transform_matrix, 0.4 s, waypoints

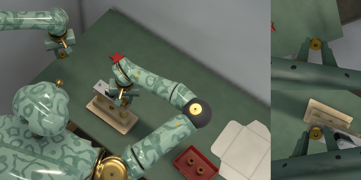R 417 -165 193, 0 0 -100, -27 96 0, 35. L 506 120 239, 1 0 -100, -57 82 -1, 26. Base. Camera -310 -382 1578, 49 12 -86, 31 -95 4
right matrix: -0.962 -0.272 0.005 0.417 -0.272 0.962 0.000 -0.165 -0.005 -0.001 -1.000 0.193; gripper: 0.035
left matrix: -0.821 -0.571 0.008 0.506 -0.571 0.821 -0.002 0.120 -0.005 -0.006 -1.000 0.239; gripper: 0.026
base: 0.000 0.000 0.000

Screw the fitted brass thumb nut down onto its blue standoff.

right matrix: -0.963 -0.271 0.004 0.417 -0.271 0.963 0.000 -0.165 -0.004 -0.001 -1.000 0.193; gripper: 0.000
left gripper: 0.000
